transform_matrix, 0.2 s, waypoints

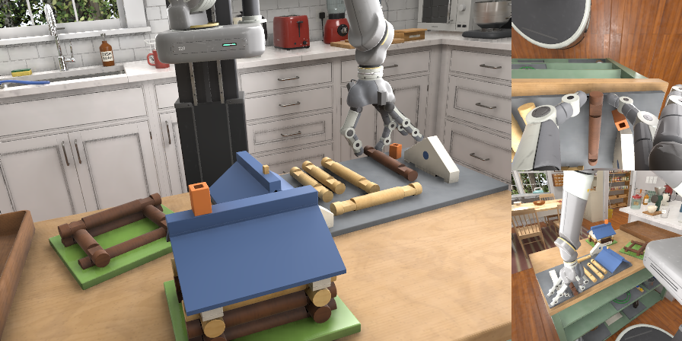R 279 434 39, -1 1 -100, -25 97 1, 34, tips 0 -30 176, 30 123 158, 0 28 178, -30 125 157. Base. Camera 1346 147 410, -93 -1 -36, 2 100 -7
matrix: -0.969 -0.247 -0.009 0.279 -0.247 0.969 0.010 0.434 0.006 0.012 -1.000 0.039; gripper: 0.034; thumb: 0.000 -0.030 0.176; index: 0.030 0.123 0.158; middle: 0.000 0.028 0.178; ring: -0.030 0.125 0.157
base: 0.000 0.000 0.000

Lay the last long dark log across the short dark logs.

matrix: -0.969 -0.248 -0.008 0.280 -0.248 0.969 0.012 0.434 0.005 0.014 -1.000 0.036; gripper: 0.022; thumb: 0.000 -0.023 0.176; index: 0.030 0.125 0.157; middle: 0.000 0.021 0.178
